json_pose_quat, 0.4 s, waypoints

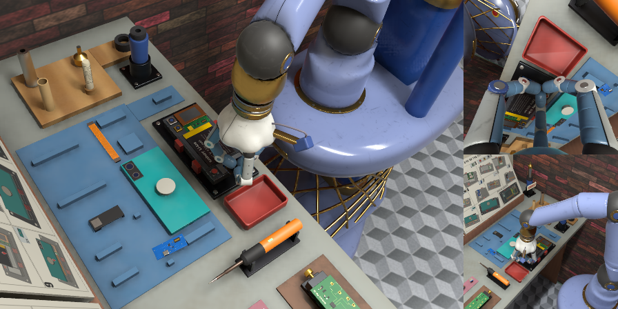R 411 105 43, 5 0 -100, 100 0 5, 5, tips 0 -9 132, 11 6 132, -9 5 133. Camera 760 442 707, -43 -44 -79, -79 60 10
{"arm": {"position": [0.411, 0.105, 0.043], "rotation": [0.015, 0.705, 0.709, 0.018], "gripper": 0.005, "thumb": [0.000, -0.009, 0.132], "index": [0.011, 0.006, 0.132], "middle": [-0.009, 0.005, 0.133]}}

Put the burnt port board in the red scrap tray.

{"arm": {"position": [0.413, 0.154, 0.043], "rotation": [0.063, 0.702, 0.706, 0.068], "gripper": 0.000, "thumb": [0.000, -0.007, 0.131], "index": [0.009, 0.004, 0.130], "middle": [-0.005, 0.003, 0.130]}}
